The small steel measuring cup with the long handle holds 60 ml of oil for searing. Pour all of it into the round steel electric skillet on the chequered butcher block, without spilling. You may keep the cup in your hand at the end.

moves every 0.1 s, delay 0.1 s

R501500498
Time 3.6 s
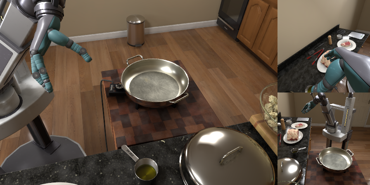C543 R461577355561569462431525432093t515490622i521603619m504605623r487605619l472601598e431555400

R505504497500498501500
R511510496500496503500
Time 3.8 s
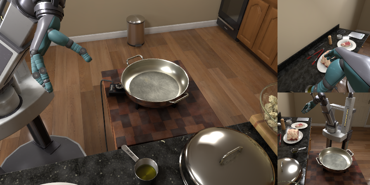C543 R462577355562569463431524432093t515490622i521603619m504605623r487605619l472601598e432556399

R519521493499493506500
R527531491499490508500
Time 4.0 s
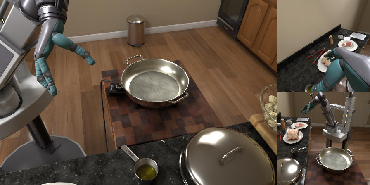C543 R465581354560572465434521428093t515490622i521603619m504605623r487605619l472601598e434559398

R530540490499488508500
R530544490499488508500
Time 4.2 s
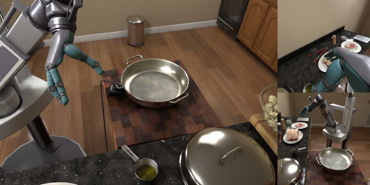C543 R472590352559575470439517423093t515490622i521603619m504605623r487605619l472602598e439565396

R528546491499489508500
R526547492499490507500
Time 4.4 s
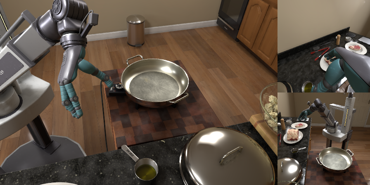C543 R477600351556579474444512418093t515490622i521603619m504605623r487605619l472602598e443573394

R524548492499491506500
R524550492500491506500
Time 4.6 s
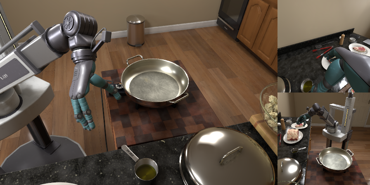C543 R482610349554581477449509414093t515490622i521603619m504605623r487605619l472602598e446581393

R523550493500491506500
R522550493499491506500
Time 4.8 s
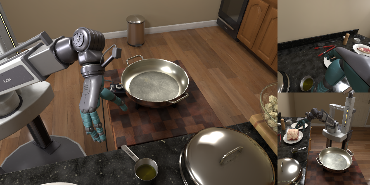C543 R487621348552583480455507411093t515490622i521603619m504605623r487605619l472602598e450590391

R521550493499492506500
R521550493500492506500
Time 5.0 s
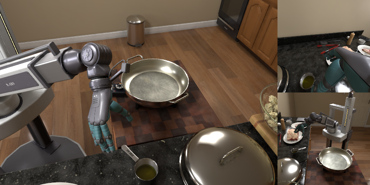C543 R492631347549586483460504408093t515490622i521603619m504605623r487605619l472602598e453598389

R521549493500492505500
R521548493499492505500
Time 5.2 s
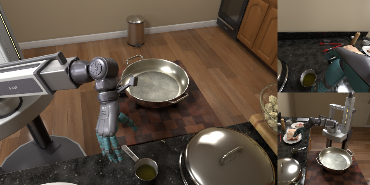C543 R496642346546587486465503406093t515490622i521603619m504605623r487605619l472602598e457606387

R517540494499493505500
R512529496500495504500
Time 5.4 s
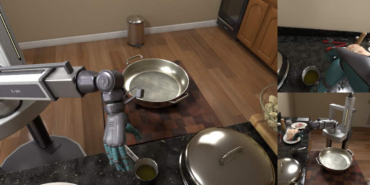C543 R500651345544589487470501404093t515490622i521603619m504605623r487605619l472602598e460614386

R507516497500497502500
R503506498
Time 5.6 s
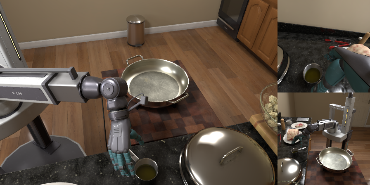C543 R501655344542590488473500404093t515490622i521603619m504605623r487605619l472602598e461617385

R501501499
hold
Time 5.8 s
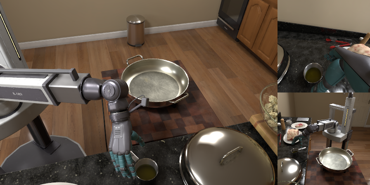C543 R502656344542590488473500404093t515490622i521603619m504605623r487605619l472602598e462617385

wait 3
R500500498
hold
hold
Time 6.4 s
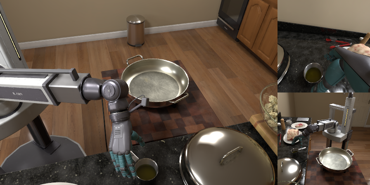C543 R502655344542590488473500404093t515490622i521603619m504605623r487605619l472602598e462617385

R501501499
R503505498
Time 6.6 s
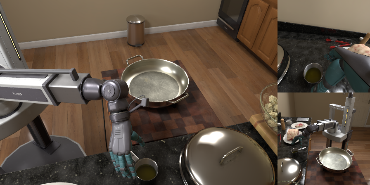C543 R502656344542590488473500404093t515490622i521603619m504605623r487605619l472602598e462617385

R505511497
R509520496
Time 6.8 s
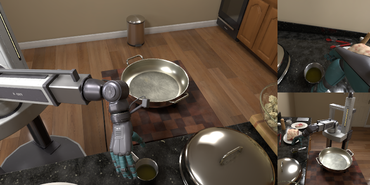C543 R503658344542590488473500404093t515490622i521603619m504605623r487605619l472602598e463619385

R512525495t500501500i500499501m500498500r500498500l500499501
R513526495t500505500i500496501m500495500r500495500l500497502
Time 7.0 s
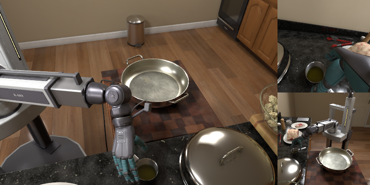C543 R505663343542590488473500404093t515490622i521603619m504605623r487605620l472601599e465623384

R511523496t500508500i500492502m500492500r500492500l500494503
R507517497t500511500i500490503m500490500r500490500l500493504
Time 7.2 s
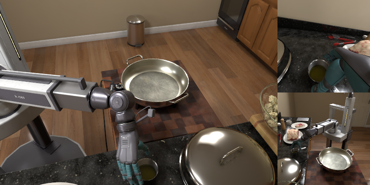C543 R508668342542590488473500404090t515495622i521599620m504601623r488600620l472599600e467627383

R504510498t500511500i500494502m500489500r500489500l501492504
R502505498t500511500i500494502m500489500r500489500l501493503
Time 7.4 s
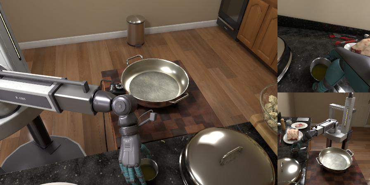C543 R509671342542590488473500404078t515501622i521595622m504594623r488594620l472594602e468629383

Rt500503500i500489501m500501500l500493503
Rt500507501i499486502m500503500
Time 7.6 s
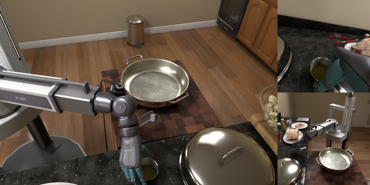C543 R509671342542590488473500404075t515502622i522594622m504590623r488587620l472589604e468630383

Rt500509501i499486502m500503500r500498500
Rt500515500i499487501m500498500r500497500l500497501
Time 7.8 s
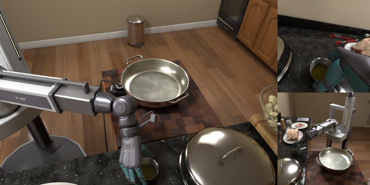C543 R509671342542590488473500404077t515500622i521591622m504593623r488586620l472587605e468629383

Rt501517500m500497500
Rt501518500i500486501m500497500
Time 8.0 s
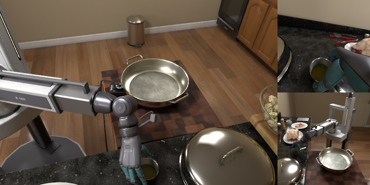C543 R509671342542590488473500404075t515501622i521591622m504591623r488584620l472585606e468629383

Rt500518499m500498500
Rt500520499i499485501
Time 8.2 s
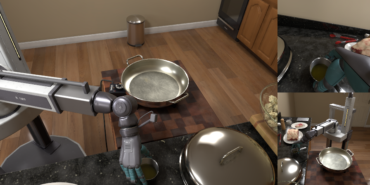C543 R509671342542590488473500404074t515502622i522591622m504590623r488584620l472584606e468629383

hold
R501499499t501521499i499483501m500498500
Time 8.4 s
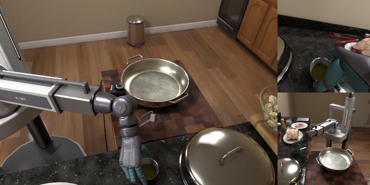C543 R509671342542590489473500404073t515502622i521591622m504589623r488584620l472584606e468629383

R500494499t501522499
R500486499t501524498i499482501
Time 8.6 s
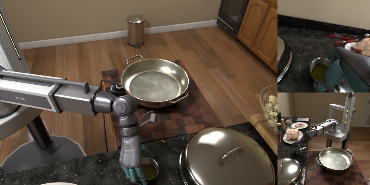C543 R509670342542590489473500404073t514502623i521591622m504589623r488584620l472584606e468629383

R500473500t502525498i499481501m500498500
R500463502
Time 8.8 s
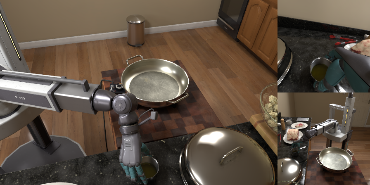C543 R509665342542590488473500404072t514503623i521591622m504589623r488584620l472584606e469624383

R501455507500497500500
R501452513500493500500
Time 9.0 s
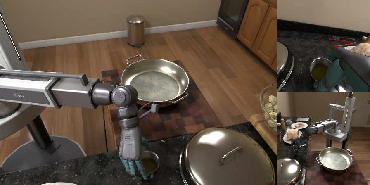C543 R509656343542590489475500403072t514503623i521591622m504589623r488584620l472584606e468617384

R501455521500488500500
R502461529500485500500t504524498
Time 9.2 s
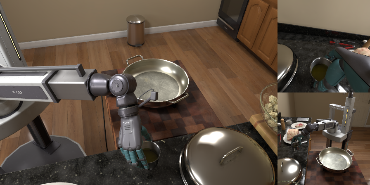C543 R509646348543590492482500402072t514503623i521591622m504589623r488584620l472584606e467608387

R502470537500484500500
R502477543500484500500
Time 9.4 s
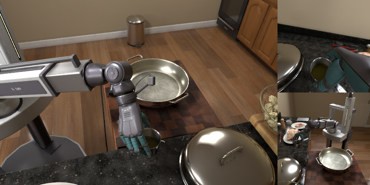C543 R510639356543590497494500400072t515502623i521591622m504589623r488584620l472584606e464603391

R503485547500485500500
R503491549500486500500
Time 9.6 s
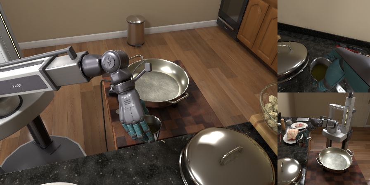C543 R511635366543590502505499400072t515502623i521591622m504588623r488584620l472584606e461600398

R503494550501486500500
R503497551501487500500
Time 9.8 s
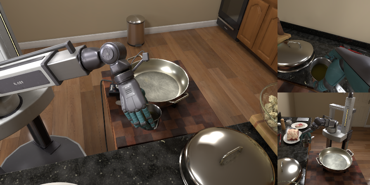C543 R511634377543590506515499401072t515502623i521591622m504588623r488584620l472584606e460599405

R503500551501487500500
R503502551501487500500
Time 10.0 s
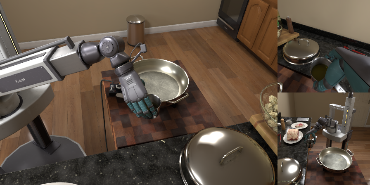C543 R512634389542590510524500403072t515502623i521591622m504588623r488584620l472584606e458599412

R503503550500488500500
R503504550499488501500
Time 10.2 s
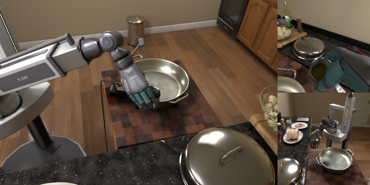C543 R513634400541590513533499406072t515502623i521591622m504588623r488584620l472584606e457600419

R503505550496488504500
R503506550493488506500
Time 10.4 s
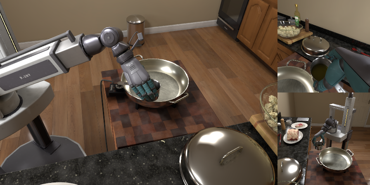C543 R514636411537592514541497409072t515502623i521591622m504588623r488584620l472584606e457600427

R503506546490489508500
R503506541490490508500
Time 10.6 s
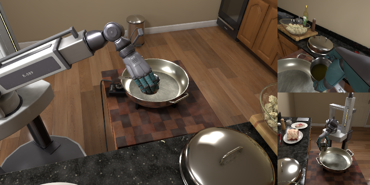C543 R514637421531595510549493413072t515502623i521591622m504588623r488584620l472584606e459601436

R503505531492492506500
R502503521494494504500
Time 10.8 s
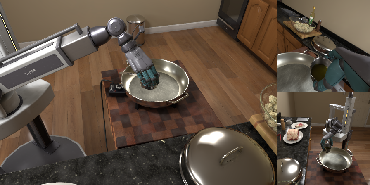C543 R515638429526596505554490417072t515502623i521591622m504588623r488584620l472584606e460602442

R501501509
R500500502499499501500
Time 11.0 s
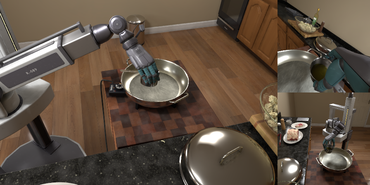C543 R515639431524597503556488418072t515502623i521591622m504588623r488584620l472584606e461602445

hold
hold
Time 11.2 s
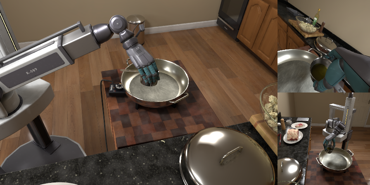C543 R515639431524597502557488418072t515502623i521591622m504588623r488584620l472584606e461602445

hold
R502502499495499502500
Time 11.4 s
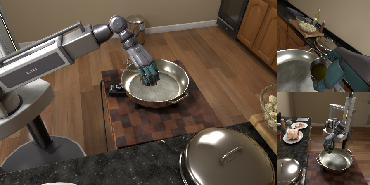C543 R515639431524597503557488418072t515502623i521591622m504588623r488584620l472584606e461602445

R503505501490498505500
R502508504486497507500
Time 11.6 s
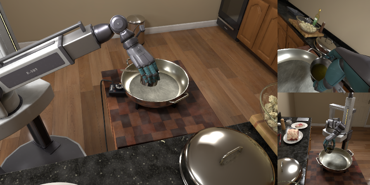C543 R515640432520598496558484420072t515502623i521591622m504588623r488584620l472584606e463603448

R501510505484496508500
R501510506483496508500
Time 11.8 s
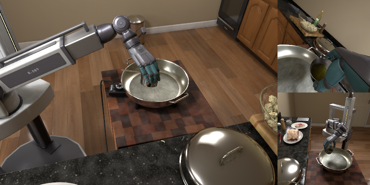C543 R515642433515598485562479424072t515502623i521591622m504588623r488584620l472584606e464606452

R502509505484496507500
R502507505486496506500
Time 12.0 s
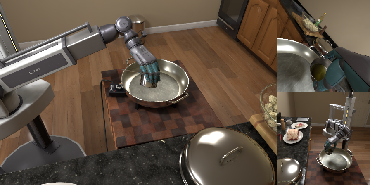C543 R515644434510596473565473429072t515502623i521591622m504588623r488584620l472584606e466609457

R502507504487497506500
R502505504487498506500
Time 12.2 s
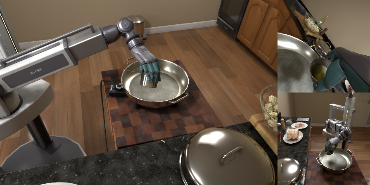C543 R515645434507593464568469433072t515502623i521591622m504588623r488584620l472584606e467612460

R503503503488498505500
R503502503488498505500
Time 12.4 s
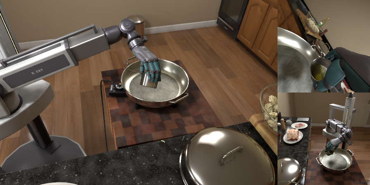C543 R516646435504590456570466438072t516502623i521591622m504588623r488584620l472584606e469614464

R503501503488498504500
R503499503488498504500
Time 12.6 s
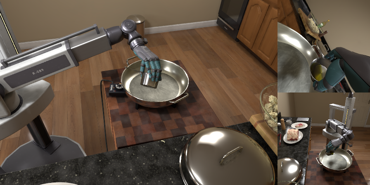C543 R516646436502585448572463442072t516502623i521591622m504588623r488584620l472584606e470617467

R503498503489497504500
R503497503489498505500
